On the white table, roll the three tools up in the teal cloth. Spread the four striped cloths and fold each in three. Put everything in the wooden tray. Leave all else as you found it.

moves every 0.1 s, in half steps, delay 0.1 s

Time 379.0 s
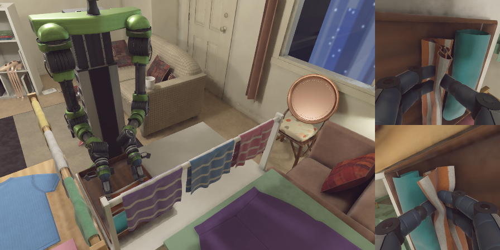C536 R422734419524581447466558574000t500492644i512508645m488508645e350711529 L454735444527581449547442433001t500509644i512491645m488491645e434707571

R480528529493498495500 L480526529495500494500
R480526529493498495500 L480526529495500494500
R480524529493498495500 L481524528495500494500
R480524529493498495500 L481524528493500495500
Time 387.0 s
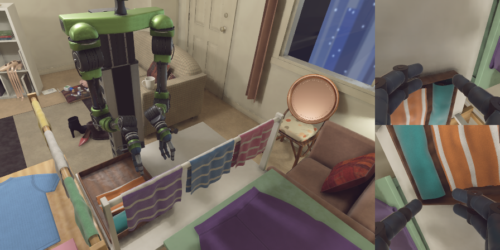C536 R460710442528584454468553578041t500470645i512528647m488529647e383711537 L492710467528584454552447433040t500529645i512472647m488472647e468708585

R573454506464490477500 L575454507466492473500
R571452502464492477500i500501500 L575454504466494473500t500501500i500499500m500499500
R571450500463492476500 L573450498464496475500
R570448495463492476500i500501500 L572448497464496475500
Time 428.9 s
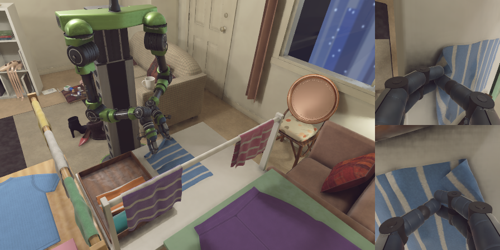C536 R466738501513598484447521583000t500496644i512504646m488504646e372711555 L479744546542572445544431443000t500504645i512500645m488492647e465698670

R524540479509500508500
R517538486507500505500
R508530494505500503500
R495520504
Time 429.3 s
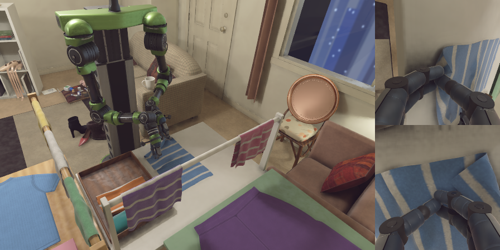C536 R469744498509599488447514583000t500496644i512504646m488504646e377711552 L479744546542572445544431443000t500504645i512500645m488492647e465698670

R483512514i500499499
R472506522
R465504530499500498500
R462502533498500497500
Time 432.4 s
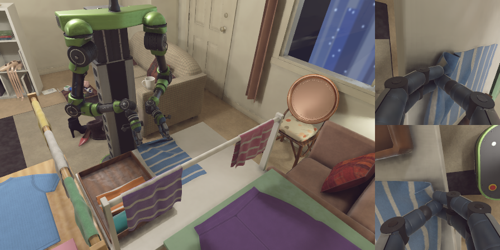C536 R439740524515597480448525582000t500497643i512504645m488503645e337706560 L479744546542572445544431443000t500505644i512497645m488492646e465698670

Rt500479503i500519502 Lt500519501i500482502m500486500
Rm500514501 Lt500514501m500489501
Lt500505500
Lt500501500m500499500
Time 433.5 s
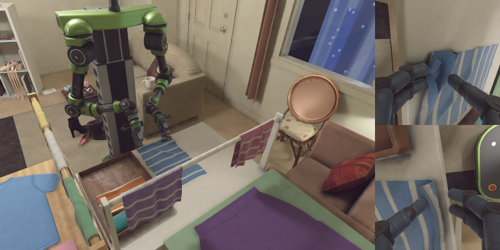C536 R439740524515597480448525582029t500476646i512522647m488523647e336706560 L479744547541573446545432442027t500523645i512479647m488478646e466698670

R493496513503500500500 L476500531516498513500
R494492515504500502500 L473498534520498515500
R496482514507500505500 L473492534524500517500
R499476511508500507500 L476486531526500520500
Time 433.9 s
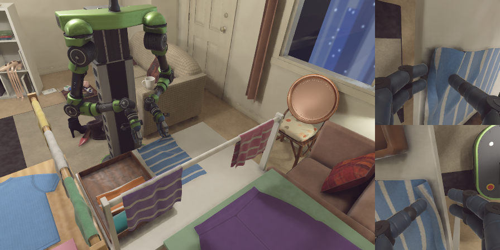C536 R438739526515597481448524582029t500477646i512522647m488523647e336705559 L475743552536580453550440437028t500523645i512478647m488478646e470697671

R504472505511500507500 L485476520529500523500
R508472497511500507500 L492466506531500524500
R513474490511500507500 L498458494531500524500
R516476485509500508500 L501456489531500524500
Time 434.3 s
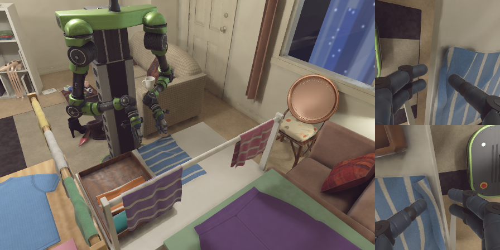C536 R438734527511598486447518583029t500477646i512522647m488523647e341707560 L472740555526591466557458429028t500523645i512478647m488478646e464698670

R519480479510500510500 L505458481530500522500
R524486476510500510500 L510464474530500522500
R528490470512500508500 L522472460527502522500
R531492465511500507500 L532478447526502520500
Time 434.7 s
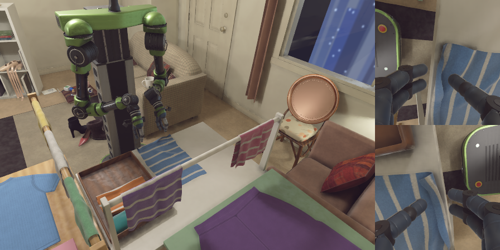C536 R441731524506599492447511584029t500477646i512522647m488523647e351709560 L473733553514597482561477424028t500523645i512478647m488478646e455705658

R527496466511500507500 L535484444522502518500
R522498470 L531488450518500514500
R515500480 L521492468512500508500
R508500491501500502500 L510496484
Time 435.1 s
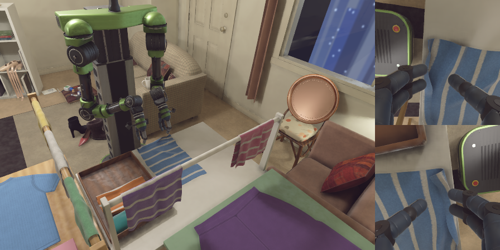C536 R445730519503600497446504584029t500477646i512522647m488523647e358711559 L478731545505600493562492422028t500523645i512478647m488478646e453709643

R502500499
hold
hold
hold
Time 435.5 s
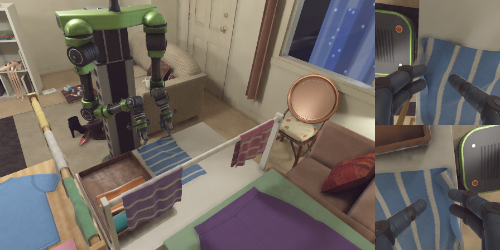C536 R446730518502600497446503584029t500477646i512522647m488523647e361711559 L479730543503600496562495422028t500523645i512478647m488478646e453710638

R500510500504500502500 L509510483
R503516498507500505500t500499500i500501500 L519520467501500502500
R503528495512500508500 L535532444
R507534492514500512500t500498500i500502500m500501500 L544540430504500502500
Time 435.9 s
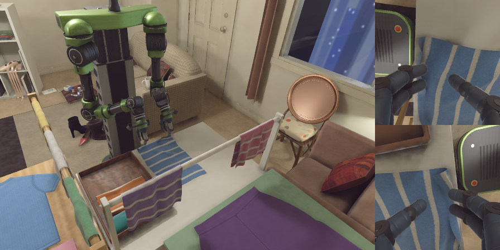C536 R446731518501600500446501584029t500477646i512523647m488523647e362711558 L481731540502600496562495422028t500523645i512478647m488478646e454711633

R507538492518500514500i500501500 L546544426504500502500
R505538493520500515500t500498500i500502500m500502500 L542542431504500502500
R503536495520500515500i500501500 L532540447504500502500
R502534496518500514500 L523538461502500503500
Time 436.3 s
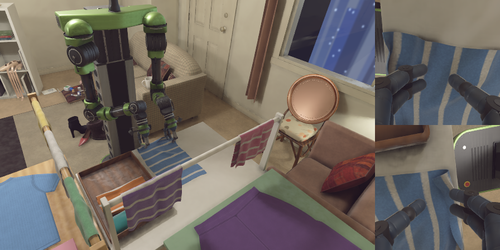C536 R447737517493599510447488584033t500475646i512525647m488524647e368711556 L488738529501600499562499422028t500523645i512478647m488478646e456711622

R502532499513500510500 L512536480
R500532500 L505534491
R500528503 L502530499
R497524505 L498526501
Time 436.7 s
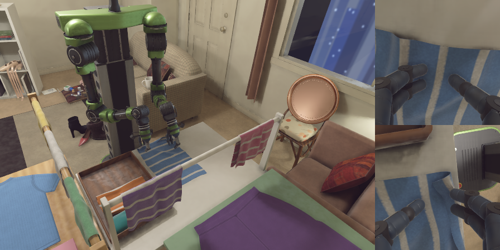C536 R448741516487598516448479583034t500474646i512525647m488525647e370711555 L490743525500600500562500422028t500523645i512478647m488478646e457711619

R495518507 L498520501
R490512510
R485506520
R476504531
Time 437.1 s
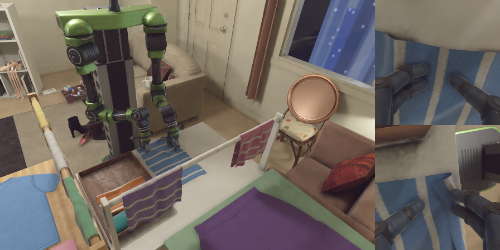C536 R447744517487598517448479583034t500474646i512525647m488525647e369711556 L490746525500600500562500422028t500523645i512478646m488478646e457711620

R468502540
R465502546
R463502547
R466502545
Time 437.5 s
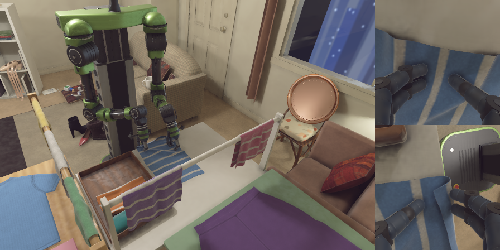C536 R442745523488598516448480583034t500474646i512525647m488525647e361711559 L490746525500600500562500422028t500523645i512478646m488478646e457711620

R471502541499500498500
R473504537498500497500 Lm500501501
R475504533496500498500
R475506530495500497500 Li500499501
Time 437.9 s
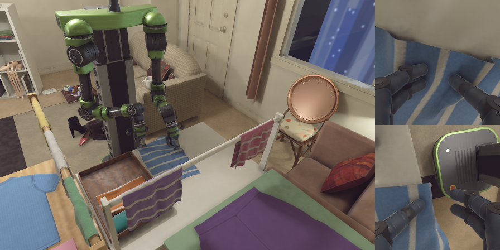C536 R437745530489598515447481583034t500473646i512525647m488525647e354710560 L490746525500600500562500422028t500523645i512478646m488478647e457711620

R478508530495500497500
R480510529495500497500
R481510525
R485508520498500497500
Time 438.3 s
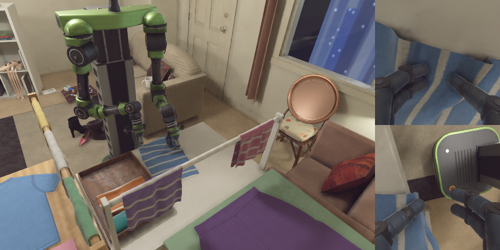C536 R434746534490599512447485583034t500474646i512525647m488525647e348709561 L490746525499600500562500422028t500523645i512478647m488478647e457711620

R490506513
Lm500500499
hold
hold
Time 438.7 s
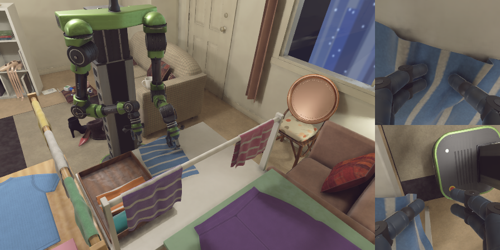C536 R432746536492599511447486584034t500474646i512525647m488525647e345708561 L490746525499600500562500422028t500523645i512478647m488478647e457711620

hold
hold
hold
Li500499500
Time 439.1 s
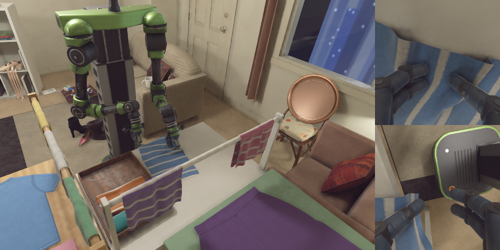C536 R432746536492599512447486584034t500474646i512525647m488525647e345708561 L490746525500600500562500422028t500523645i512478647m488478646e457711620

hold
hold
hold
hold
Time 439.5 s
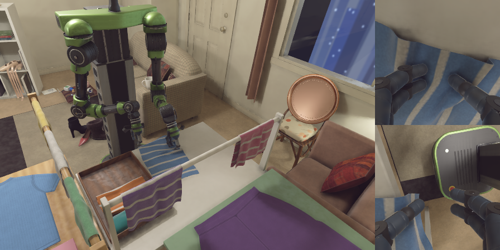C536 R432746536491599512447486583034t500474646i512525647m488525647e345708561 L490746525500600500562500422028t500523645i512478646m488478646e457711620

hold
Lt500500501
R498500501
R498492501499500498500 L501498502
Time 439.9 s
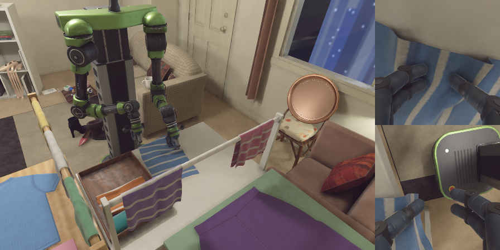C536 R432746536491599512447486583034t500474646i512525647m488525647e345708561 L490746525500600500562500422028t500523645i512478646m488478646e457711620

R500482500i500499500 L500494500
R500468500496500498500t500501500m500499500 L503484498
R502458496495500497500m500499500 L503474495i500501500
R501454494493500495500t500505499i500496499m500496499 L505470491
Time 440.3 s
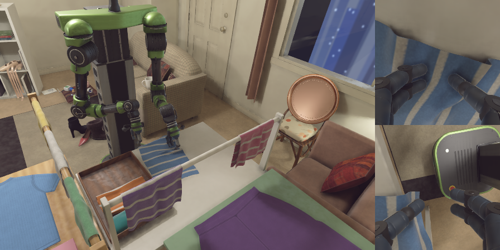C536 R432743536492599510447487584033t500474646i512524647m488524647e345708560 L491745525500600500562500422028t500523646i512478647m488478646e457711619

R503456490493500495500t500502500i500499500m500499500 L506470488t500500499
R509460480493502495500 L509470483
R518466468495502497500 L511472478500502500500
R533470448495502497500 L516472472
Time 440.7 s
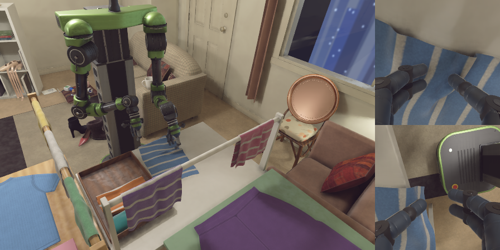C536 R433736534495600507447492584030t500476645i512523647m488523646e348709560 L492740522500600500562500422028t500523645i512479647m488478646e458711615

R547472430495502497500 L520472464
R559474407495502497500 L523474459500502500500
R566474394495504497500 L525474452500502500500
R573478386495504497500i500499500m500499500 L527478448
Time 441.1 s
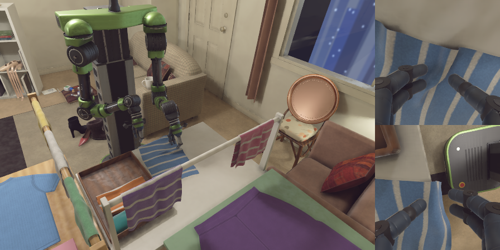C536 R441731522497600505448494585030t500476646i512523647m488523646e361711559 L495735517500600500561500421028t500523645i512479647m488478646e461710607

R575480382492502496500 L528480445500504500500
R573486383492502496500 L528484445
R570490386492502496500 L528488445
R565496395 L529494446499502498500
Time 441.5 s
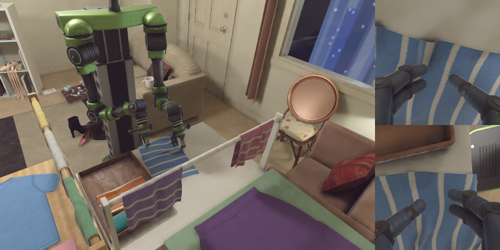C536 R453728503499600502449498586029t500476646i512522647m488522646e377711551 L500732508499600500560500420028t500523645i512479647m488478646e464707598

R561500403498504497500 L531498445499504498500
R556504407 L531500445
R556506410499504498500 L531502442
R554508411 L532504441500504500500
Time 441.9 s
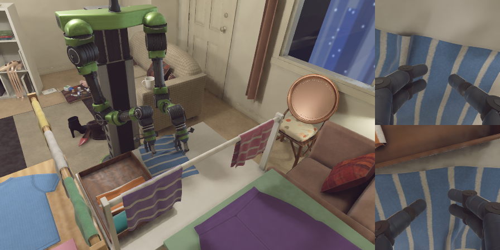C536 R463728487500600501450499587029t500476646i512522647m488522646e389708543 L505731499500600500558500419028t500523645i512479647m488478646e468704589

R554512411497504500500 L534506440
R553516412 L534506437
R553518412499504498500 L534508437499504498500
R551522413499504498500 L536512436
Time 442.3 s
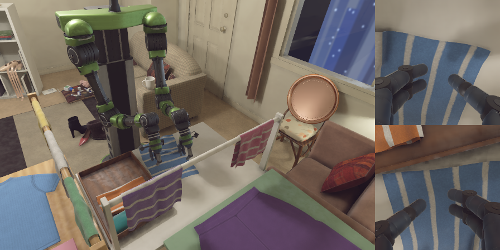C536 R472730473499600501452499588029t500476646i512522647m488522646e399703534 L510732489499600500557501418028t500523645i512479647m488478646e472699580

R551524416 L537514435499504498500
R542524428 L534514443
R534522443499502498500 L527512453
R520516464 L516508472
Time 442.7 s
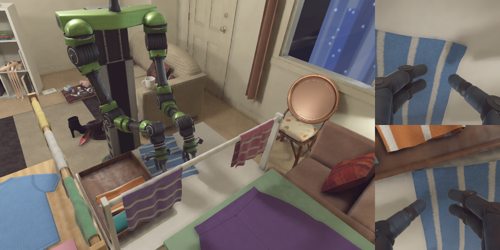C536 R480734460499600501453499588029t500476646i512522647m488522646e406698526 L516734479500600501555501417028t500523645i512479647m488478646e476693572

L507504487
hold
R501500502
hold
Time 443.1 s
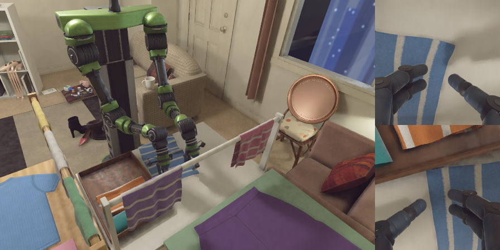C536 R482735456500600500454500589029t500476646i512522647m488522646e408696525 L518735476500600500555500417028t500523645i512479647m488478646e476692571

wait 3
L498500501
R500500503
hold
hold
R498508501 L500508500i500499500
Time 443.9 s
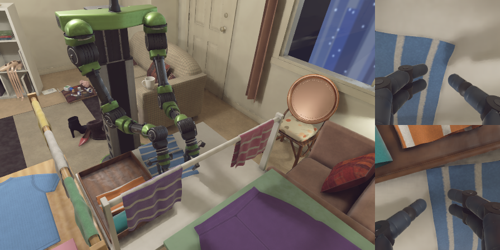C536 R483735456500600500454500589029t500476646i512522647m488522646e408696525 L518735476500600500555500417028t500523645i512479647m488478646e476692571

R498518501501500502500 L500518500501502502500
R497532500 L500532500502502503500
R497540500504500502500i500501500 L502540499502500503500m500499500
R497540500504500502500 L502542499504500502500
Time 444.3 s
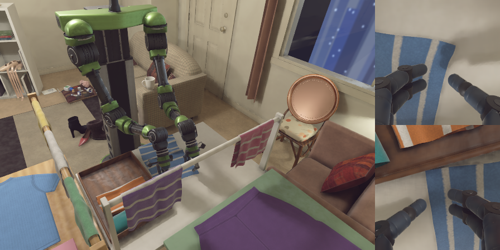C536 R482739456499600501454499589029t500476646i512522647m488522646e408696525 L518739476499600501555502416028t500523645i512478647m488478646e477692570

R498538501504500502500 L502536499504500502500
R498530501 L500530500
R498528501 L498526501
R498522501 L500522503
